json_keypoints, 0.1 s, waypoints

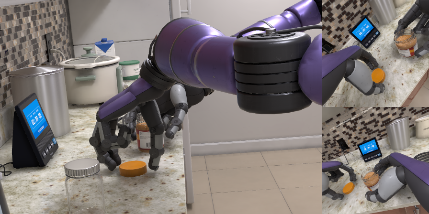R 775 -498 55, 28 79 -54, 94 -33 0, 94, tips 27 22 218, 42 142 219, 11 142 219, -17 70 116, -38 68 105. L 818 -302 32, 0 0 -100, -94 34 0, 87, tips 26 -26 218, 42 -138 219, 11 -138 219, -17 -70 116, -37 -68 105. Camera 677 1038 476, 4 -97 -22, -100 -2 -8
{"right": {"points": [741.4, -592.9, 119.6, 721.9, -478.8, 54.6, 829.0, -516.8, 55.0], "thumb": [26.6, 21.8, 217.8], "index": [41.9, 141.7, 219.3], "middle": [10.7, 141.5, 219.2], "ring": [-17.1, 70.3, 116.0], "little": [-37.6, 68.0, 104.6]}, "left": {"points": [817.9, -302.2, 152.3, 768.0, -284.2, 32.2, 868.3, -320.4, 32.4], "thumb": [26.5, -25.5, 217.7], "index": [41.7, -138.3, 219.5], "middle": [11.0, -138.5, 219.2], "ring": [-17.2, -70.5, 116.0], "little": [-37.1, -68.4, 104.7]}}

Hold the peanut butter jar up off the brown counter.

{"right": {"points": [741.9, -592.9, 115.9, 723.0, -478.6, 50.9, 830.3, -517.5, 51.5], "thumb": [26.7, 21.4, 217.9], "index": [41.9, 141.9, 219.3], "middle": [10.7, 141.7, 219.1], "ring": [-17.1, 70.4, 116.1], "little": [-37.2, 68.0, 104.7]}, "left": {"points": [818.3, -302.4, 149.4, 768.2, -284.3, 29.2, 869.0, -320.7, 29.5], "thumb": [26.5, -25.3, 217.6], "index": [41.7, -138.5, 219.5], "middle": [10.8, -138.4, 219.6], "ring": [-17.1, -70.6, 115.6], "little": [-37.3, -67.7, 104.2]}}
